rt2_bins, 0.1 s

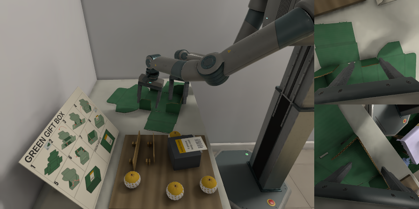R 511 -117 32, 10 37 -92, -58 78 25, 115. L 685 -58 52, 17 -5 -98, 95 -27 18, 96. Base. Camera 635 897 689, 0 -83 -56, -100 1 -1

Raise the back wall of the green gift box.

0 128 128 128 128 128 128 24 123 129 134 129 132 128 64 128 128 128
